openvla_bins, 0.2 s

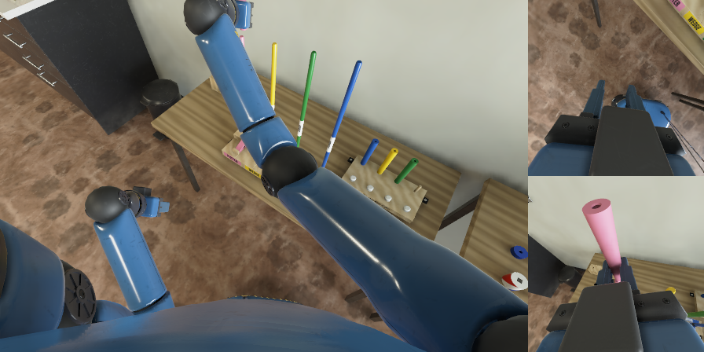R -54 -406 644, 22 -53 82, 97 21 -13, 18. L -308 86 749, 4 13 99, 99 10 -6, 40. Base. Camera 872, 0 -52 -85

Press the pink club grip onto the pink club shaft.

122 130 137 128 128 128 0 128 128 128 128 128 128 109 128 128 128
